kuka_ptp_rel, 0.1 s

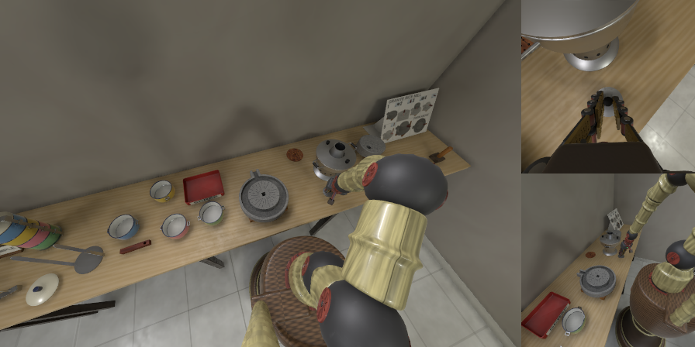R joints 35 -20 80 92 -2 3 3, 424 -274 75, 33 -23 -92, -58 -81 0, 18. Torso joints 244. Head -9 57. Camera 45 178 942, 53 -8 -84, -15 -99 0

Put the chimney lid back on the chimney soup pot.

PTP_REL {A1 -0.08, A2 -1.90, A3 -2.29, A4 1.42, A5 -0.22, A6 2.79, A7 0.29}
GRIP(0.0)
